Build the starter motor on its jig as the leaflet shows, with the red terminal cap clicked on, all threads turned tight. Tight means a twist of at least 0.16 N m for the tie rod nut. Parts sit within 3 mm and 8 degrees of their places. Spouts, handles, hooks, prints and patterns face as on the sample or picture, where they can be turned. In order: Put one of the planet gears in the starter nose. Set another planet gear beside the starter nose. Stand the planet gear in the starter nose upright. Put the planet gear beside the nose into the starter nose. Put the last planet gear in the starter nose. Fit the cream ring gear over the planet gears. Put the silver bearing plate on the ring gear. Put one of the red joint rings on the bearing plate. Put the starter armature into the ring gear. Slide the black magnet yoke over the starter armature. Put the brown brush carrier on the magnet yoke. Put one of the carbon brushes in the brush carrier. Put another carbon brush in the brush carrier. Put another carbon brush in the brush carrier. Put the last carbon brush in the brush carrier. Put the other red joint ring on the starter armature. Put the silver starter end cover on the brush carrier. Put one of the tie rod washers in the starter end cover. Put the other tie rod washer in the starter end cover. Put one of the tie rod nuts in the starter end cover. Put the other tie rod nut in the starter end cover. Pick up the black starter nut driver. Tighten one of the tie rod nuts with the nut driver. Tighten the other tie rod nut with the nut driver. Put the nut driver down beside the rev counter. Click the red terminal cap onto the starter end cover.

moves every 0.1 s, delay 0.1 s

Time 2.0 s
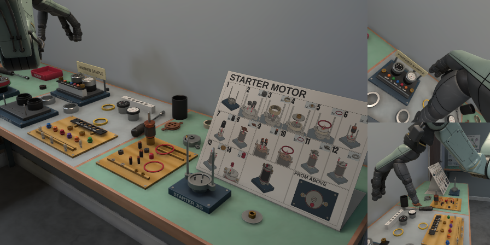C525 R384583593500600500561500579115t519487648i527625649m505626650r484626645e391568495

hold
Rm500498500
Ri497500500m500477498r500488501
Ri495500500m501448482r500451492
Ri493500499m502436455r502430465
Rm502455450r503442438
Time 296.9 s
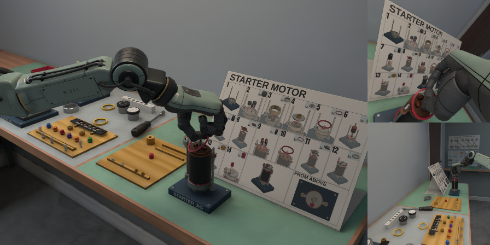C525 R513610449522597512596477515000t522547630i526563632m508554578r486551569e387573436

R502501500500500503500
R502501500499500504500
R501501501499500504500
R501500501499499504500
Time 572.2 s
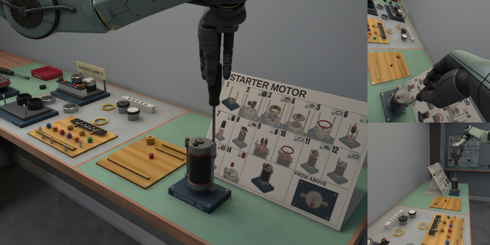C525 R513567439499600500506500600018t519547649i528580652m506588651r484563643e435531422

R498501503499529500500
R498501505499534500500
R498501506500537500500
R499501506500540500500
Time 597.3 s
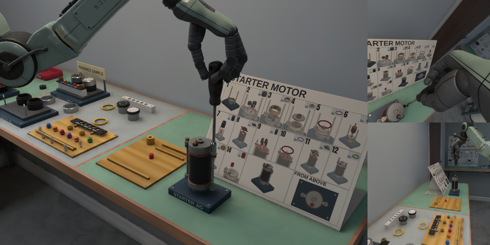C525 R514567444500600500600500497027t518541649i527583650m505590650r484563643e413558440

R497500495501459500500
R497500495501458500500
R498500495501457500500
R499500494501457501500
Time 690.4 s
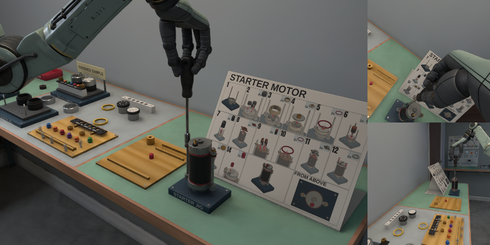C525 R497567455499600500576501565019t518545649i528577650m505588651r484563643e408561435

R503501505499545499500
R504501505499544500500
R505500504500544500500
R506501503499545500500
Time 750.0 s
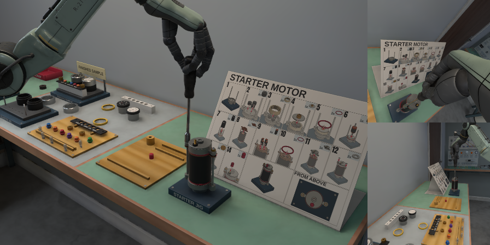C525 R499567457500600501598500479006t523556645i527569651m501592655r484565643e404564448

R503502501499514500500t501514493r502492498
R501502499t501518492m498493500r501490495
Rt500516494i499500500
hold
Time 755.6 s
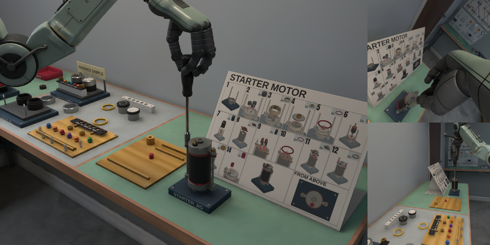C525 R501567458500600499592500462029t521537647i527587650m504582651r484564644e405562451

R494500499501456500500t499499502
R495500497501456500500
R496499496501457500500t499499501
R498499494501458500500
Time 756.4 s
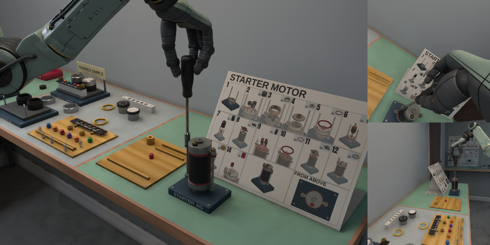C525 R499567455501600500566500575029t520536649i527587650m504581650r484564644e412558433

R501499498500496500500
R500500499500498500500
hold
R500500500
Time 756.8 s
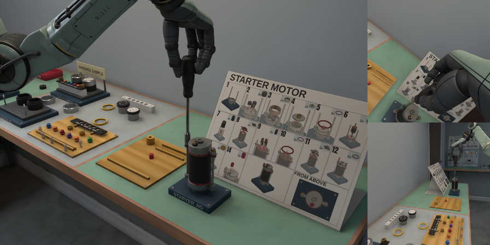C525 R499567454500600500561500579029t520536649i527587650m504581650r484564644e413557433

hold
hold
hold
hold
R500500500
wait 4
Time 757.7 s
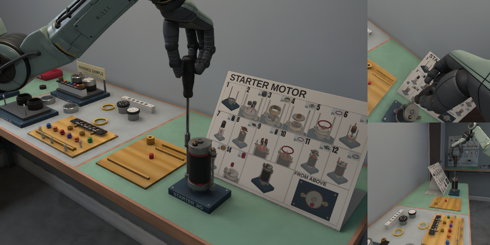C525 R499567454500600500561500579029t520536649i527587650m504581650r484564644e413557433

hold
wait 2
R501500499t500496500i502497500m502500500r501494494
R502500498t500493500i503497500m504503500r503478462
R503500498t500492500i503500500m503505500r502486442
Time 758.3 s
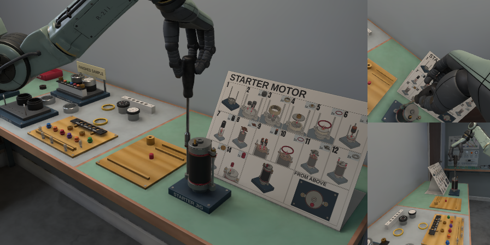C525 R500567454500600500561500579032t520532649i529584650m506582650r486552631e414557432

Rr501495453
R501500500r500503478
Rr500500494
Rr500502495
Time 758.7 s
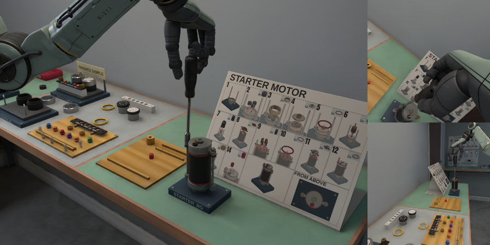C525 R500567454500600500561500579040t520527649i531586650m508586650r487547584e414557432

hold
hold
R500500500500502500500
R501500499500510500500
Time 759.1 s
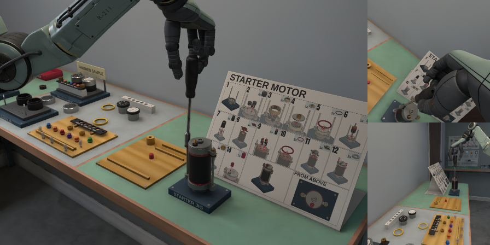C525 R500567454500600500562500578040t520527649i531586650m508586650r487549580e414557432

R502500499500519500500
R501500499500526500500
R501499499500529500500
R500499499500526500500
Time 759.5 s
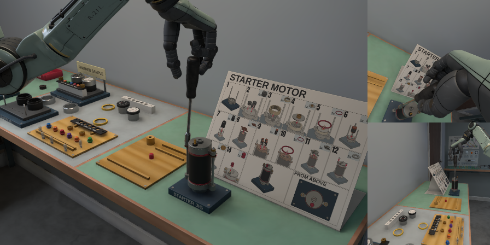C525 R501567453499600500583500556040t520527649i531586650m508586650r487549580e410560434

R501499499500519499500
R500501500499510499500
R500500500
R500500500500500500500
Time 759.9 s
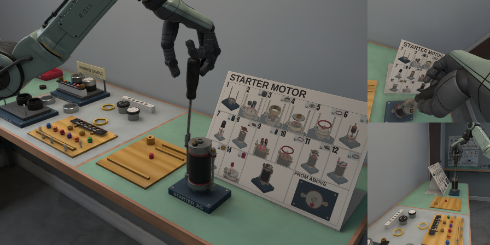C525 R501567453500600500594500534040t520527649i531586650m508586650r487549580e406563438

hold
hold
R503500497
R505500494
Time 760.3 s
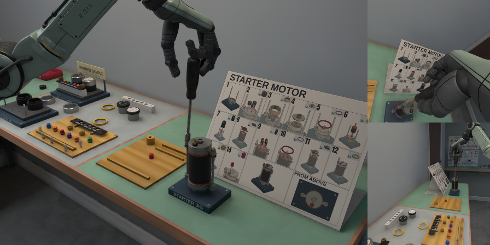C525 R502567453500600500594500534040t520527649i531586650m508586650r487549580e407562437

R506500493
R505500495
R502500497
hold
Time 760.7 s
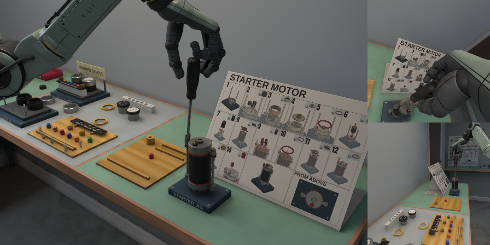C525 R504567450500600500594500535040t520527649i531586650m508586650r487549580e408561436

hold
hold
Rt500503500i500498500m501497500
Rt500506500i500494500m501494500
Rm500494500
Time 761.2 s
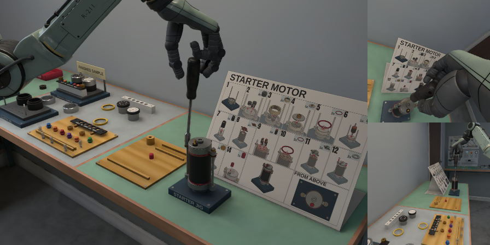C525 R504567450500600500594500535037t520528649i531585650m508584650r487549580e408562436

Rt500505500i500494500m500493499
Rt500505500i500494500m500494500
Rt500505500i500494500m500494500
Rt500500499i500499500m500495500
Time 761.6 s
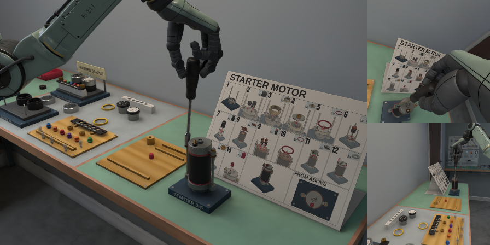C525 R504567450500600500594500535025t520534649i531578650m508577650r487549580e408562436

Rt500503499i499497499m500498499
Rt501513497i499493498m500495498r500500498
Rt502523494i498489497m499492496r500500496
hold
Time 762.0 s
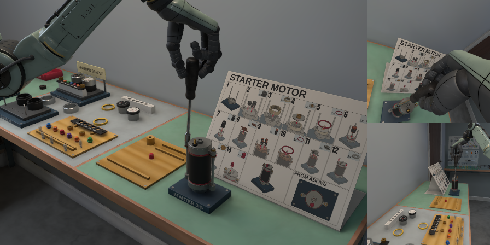C525 R504567450500600500594500535022t520534649i531576650m508574650r487549579e408562436

Rm499491496r500500497
Ri499489497r500500497
R499499502t502521493i499488496r500500497
R497499504500503500500m500490496r500500497
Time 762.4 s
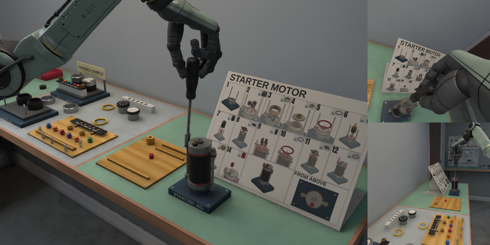C525 R503567450500600500594500535020t520536649i531576650m508574650r487549575e408562436

R495500505500514500500t502522493r500501497
R494500506500526501500r500501497
R494500506500536501500t503524492i497488496m499489495r500501497
R495500505499540500500t505528491i497487496m499487495r500501497
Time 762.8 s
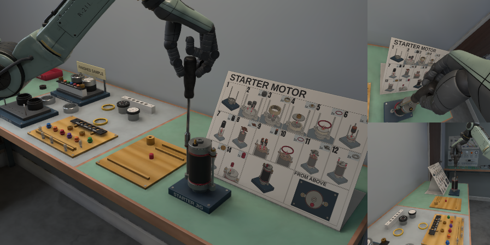C525 R502567452500600501599500515020t517536649i532575650m508574650r487550571e405563440

R498500503499527500500t509528491m499486494r500501498
Rt514528491i498490497m499484494r500501499
R500500498500503500500t517528491i498492497
R499499498
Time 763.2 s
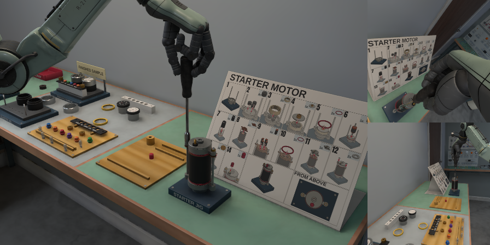C525 R501567454500600500597500477019t510536648i531571649m509576650r487551568e404564446

Rt518529491
hold
R500500500500501501500t519529490
Rt514522494i499494498m498487495
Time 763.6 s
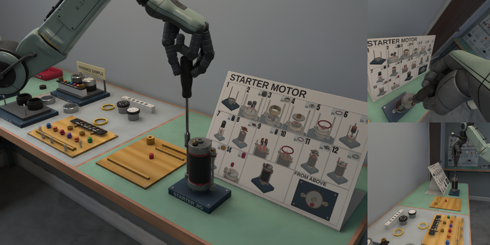C525 R501567454501600500597499477019t511536648i530572649m510576650r487551568e403564446

Rt505508499i500498500m499496499
Rt499500500i500501500m500500501
Rt500499500m500501500
Ri500501500
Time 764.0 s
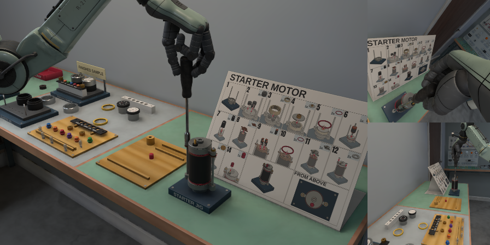C525 R501567453500600500597500477021t510534648i531572649m509577650r487551568e404564446

Rt501500500i500501500m500501499
Rt501498500i500503500m500503500
Rt504494500i500508500m500506500r500499503
Rt507491500i500511500m499508500r500498507
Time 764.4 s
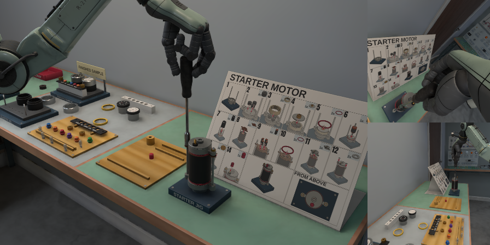C525 R501567453500600500597500476026t510532648i531575649m509580650r487551568e404564446

Rt507493500i500510500m499507499r500497508
Ri500506501m499504500r500499507
Rt503499500r500500505
Rt502500500r500500503
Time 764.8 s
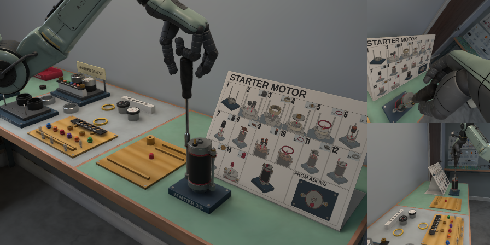C525 R501567453500600500597500476043t517525648i531586650m508587650r487548576e404564446

Rr500500502
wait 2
Rt500499501i500502500
Rt500492502i499512502m500506501r500499506
Rt500480502i498521502m499518502r499502531
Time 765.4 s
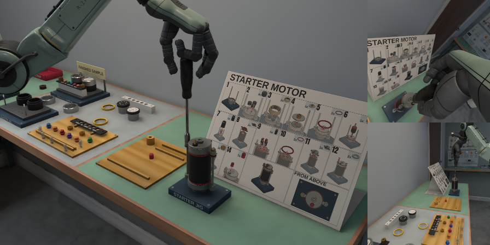C525 R501567453500600500597500476045t519524649i531588650m508588650r487549580e404564446

Rt501469499i497531499m498525501r498526557
Rt501475498i497526497m497528499r497566556
Rt500482497m498520498r499567532
Rm499512498
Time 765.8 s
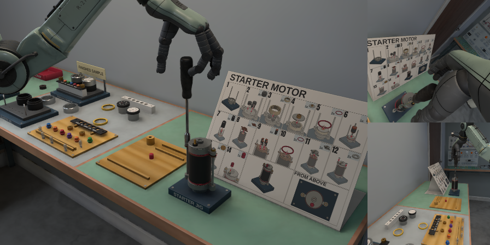C525 R501567453500600500597500476108t520493649i528622650m506618651r484592645e404564446

Rt500496499r500518498
Rr499511499
Rt502505501i501503499m500489501r499492501
Rt503513503i501494502m499488501r498488502
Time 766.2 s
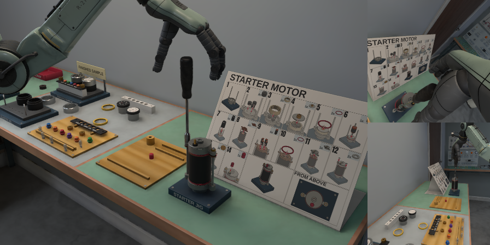C525 R501567453500600500597500476115t519487648i527625649m505625650r484624646e404564446

Rt504527504i501488503m499488500r496488502
Rt503526503m500488500r496488501
Rt503525501i500488502m500488499r498488500
Rt502523500i500488502m500489500r500488500
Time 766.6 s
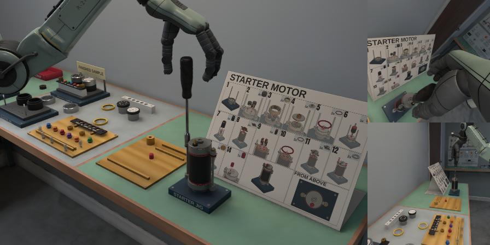C525 R501567453500600500597500476072t524518652i528612652m505605650r479603648e404564446

Rt502517499i500488502m500491500r501489499
Rt501511499i500488501m500492500r501490499
Rt501505499i500494500m500491500r501491499
Rt501504499i500497500r501492500
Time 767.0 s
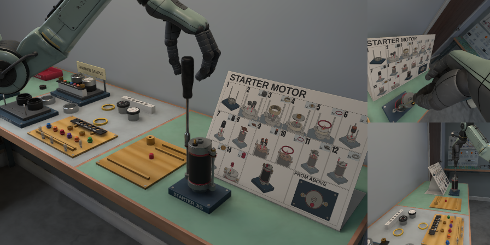C525 R501567453500600500597500476041t526535651i528597654m505594650r481590647e404564446

Rt501504499i500497500r501493500
Rt500503499r501493500
Rt500502499r501492499
Rr501492499
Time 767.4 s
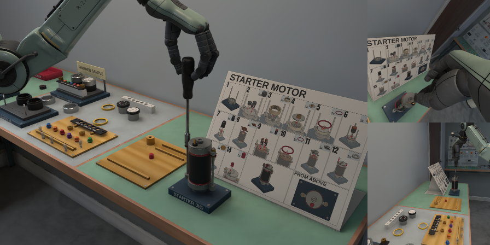C525 R501567453500600500597500476035t527539650i528595654m505590650r482581647e404564446

Rr501492499
R499500501500501500500r501492499
R499500502500502500500r501492498
R500501502500502500500r501492498
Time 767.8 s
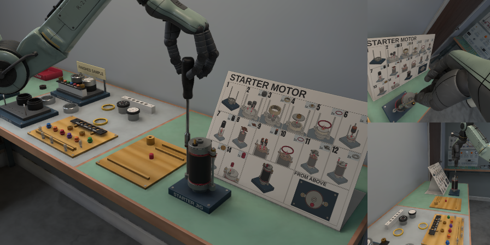C525 R500567454500600500597500474034t527540649i528594654m505590650r483570645e404564446

Rr501494498
R500500501500501500500
R500500501500502500500
R500501501
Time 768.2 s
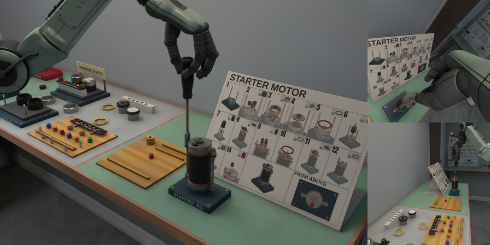C525 R500568454500600500596500472034t527540649i528594654m505590650r484564643e404564447

R499501502500501500500
R499500502500502500500
R500500501
R500501501500501500500
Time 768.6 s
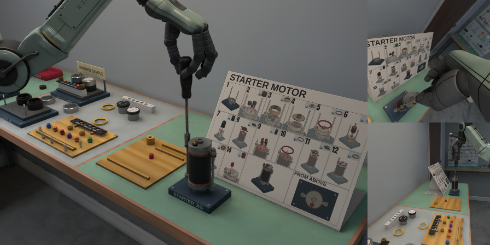C525 R500568455500600500595500470034t527540649i528594654m505590650r484564643e404564447

R500501501500502500500
hold
R500500501500501500500
R499500501500502500500
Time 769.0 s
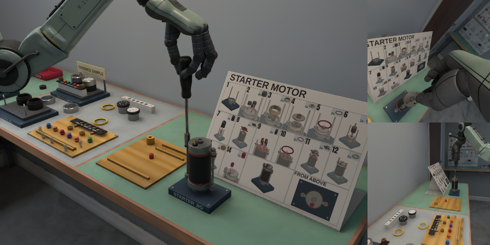C525 R500568455500600500595500468034t527540649i528594654m505590650r484564643e404564448

R499500501
R500500501500501500500
R500501501500501500500
R500501502500502500500
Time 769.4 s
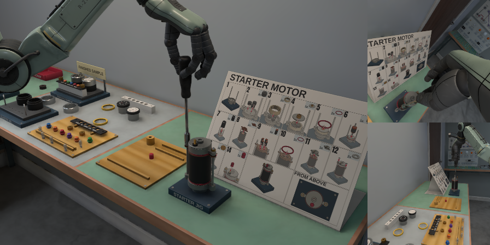C525 R500568456500600500594500466034t527540649i528594654m505590650r484564643e404564449

hold
R500500501500501500500
R499500501500502500500
R499500501
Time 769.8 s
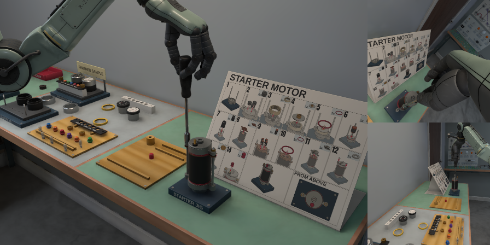C525 R500569456500600500593500464034t527540649i528594654m505590650r484564643e404564449

R500500501
hold
hold
hold
hold
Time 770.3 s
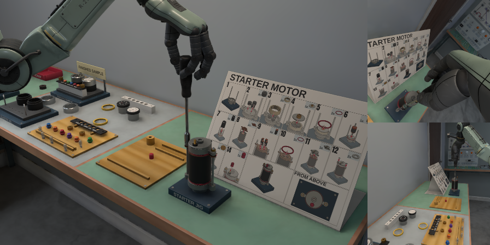C525 R500569457500600500593500463034t527540649i528594654m505590650r484564643e404564449

hold
hold
hold
hold
hold
